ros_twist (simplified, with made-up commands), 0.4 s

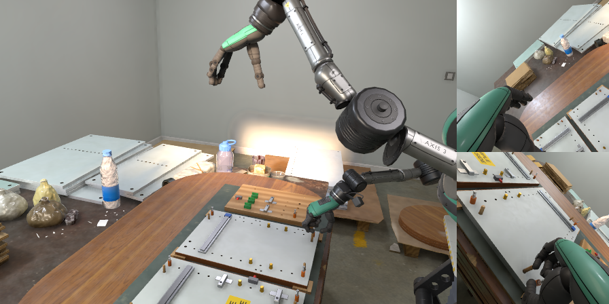R 410 -131 238, 1 0 -100, 90 43 1, 8, tips 17 30 106, 18 63 107, 6 44 74, -10 40 66, -22 39 59. L 597 142 768, 0 0 -100, -100 0 0, 96, tips 15 12 123, 21 -106 124, 4 -106 125, -13 -107 122, -28 -104 102. Base. Camera 247 919 884, 41 -85 -33, -90 -44 2

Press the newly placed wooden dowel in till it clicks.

right_twist: {linear: {x: -0.001, y: -0.002, z: -0.041}, angular: {x: 0.00, y: 0.00, z: 0.00}}
right_gripper: {position: 0.008}
right_thumb: {thumb_x: 0.000, thumb_y: 0.000, thumb_z: 0.000}
right_index: {index_x: 0.000, index_y: 0.000, index_z: 0.000}
right_middle: {middle_x: 0.000, middle_y: 0.000, middle_z: 0.000}
right_ring: {ring_x: 0.000, ring_y: 0.000, ring_z: 0.000}
right_little: {little_x: 0.000, little_y: 0.000, little_z: 0.000}
left_twist: {linear: {x: 0.000, y: 0.000, z: 0.000}, angular: {x: 0.00, y: 0.00, z: 0.00}}
left_gripper: {position: 0.096}
left_thumb: {thumb_x: 0.000, thumb_y: 0.000, thumb_z: 0.000}
left_index: {index_x: 0.000, index_y: 0.000, index_z: 0.000}
left_middle: {middle_x: 0.000, middle_y: 0.000, middle_z: 0.000}
left_ring: {ring_x: 0.000, ring_y: 0.000, ring_z: 0.000}
left_little: {little_x: 0.000, little_y: 0.000, little_z: 0.000}
cmd_vel: {linear: {x: 0.000, y: 0.000}, angular: {z: 0.000}}
